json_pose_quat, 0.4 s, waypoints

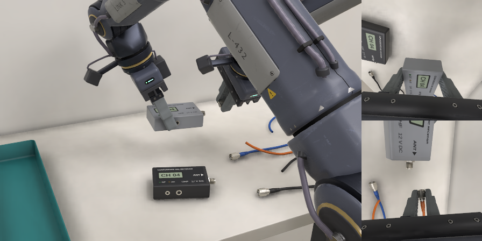R 573 81 900, 57 -5 -82, 82 4 57, 14. L 569 219 894, -5 -41 -91, 99 -13 0, 65. Camera -168 535 1263, 82 -39 -43, -42 -91 2
{"right": {"position": [0.573, 0.081, 0.900], "rotation": [0.232, 0.665, 0.684, 0.190], "gripper": 0.014}, "left": {"position": [0.569, 0.219, 0.894], "rotation": [0.141, 0.734, 0.645, -0.160], "gripper": 0.065}}

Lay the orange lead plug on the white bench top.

{"right": {"position": [0.580, 0.086, 0.859], "rotation": [-0.004, 0.670, 0.739, 0.067], "gripper": 0.000}, "left": {"position": [0.569, 0.224, 0.860], "rotation": [0.159, 0.666, 0.715, -0.144], "gripper": 0.055}}
